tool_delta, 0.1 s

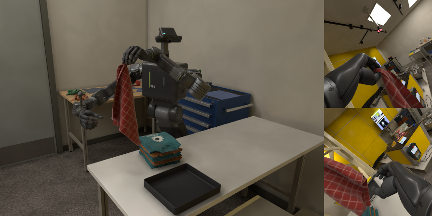R -325 423 1188, 94 9 -32, -32 0 -95, 32, tips 15 23 124, 21 70 125, 4 70 125, -12 71 122, -28 73 110. L -166 131 1151, -42 57 -70, 30 82 49, 0, tips 16 -46 121, 21 -58 125, 4 -54 123, -13 -53 122, -28 -55 109. Base. Camera 1482, 0 29 96, 100 -2 0

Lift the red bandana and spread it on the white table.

R501499504500500500499t500500500i500500500m500500500r500500500l500500500 L500500500t502490495i499511496m500501499r500499500l500500500
